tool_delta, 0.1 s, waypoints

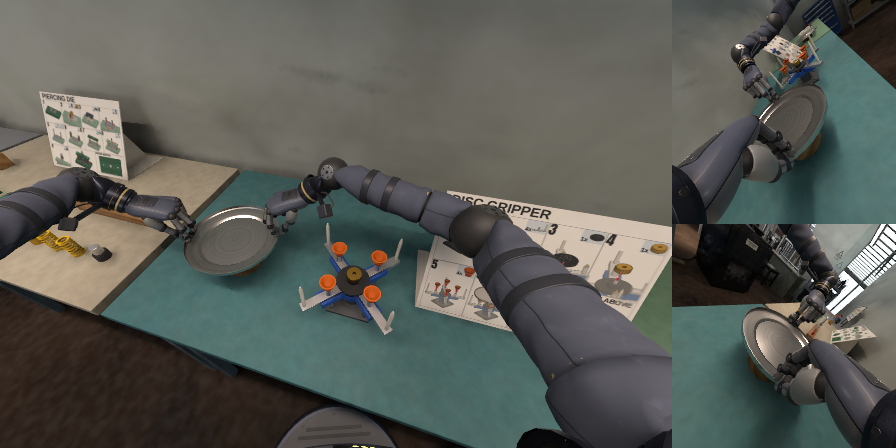R -152 466 423, -24 97 -2, -97 -24 -7, 0, tips 15 41 125, 24 54 125, 6 54 125, -10 43 56, -22 41 51. L -396 466 404, 24 97 2, -97 24 -8, 0, tips 15 -40 125, 24 -52 126, 6 -53 125, -10 -43 56, -22 -42 51. Base. Head -3 46. Camera 582, 0 72 69, 100 0 0

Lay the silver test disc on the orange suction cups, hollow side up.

R523475442500501500500t501512496i499497499m500494497r500500500l500500500 L523451461500500499500t501487495i498507497m500502499r500500500l501501501 B500500500 E505500
